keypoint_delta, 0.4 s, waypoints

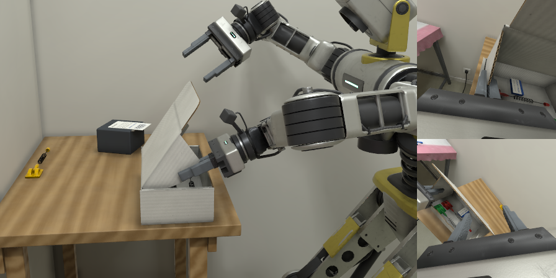R -24 175 1179, -77 53 -35, -63 -67 39, 70. L -47 376 979, -90 41 -13, -15 -2 99, 2. Base. Camera 485, 0 29 96, 100 -1 0

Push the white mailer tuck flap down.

R490500480495490493508465454 L500501500499500504500500495 B500500500
